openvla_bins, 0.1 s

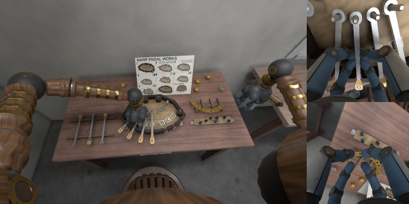R 535 8 832, 1 52 85, -97 -19 13, 28, tips 0 -24 179, 24 0 179, 0 24 179, -24 0 179. L -103 128 945, -2 57 82, 95 -24 19, 13, tips 0 17 177, 16 -3 177, 3 -15 177, -15 3 176. Base. Head -4 58. Camera 935, 0 -53 -85

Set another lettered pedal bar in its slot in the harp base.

128 128 128 128 128 128 38 128 128 128 128 128 128 128 128 128 128 128 128 128 128 128 128 128 128 22 128 130 128 129 128 128 128 126 128 127 128 128 128 128 128 128 128
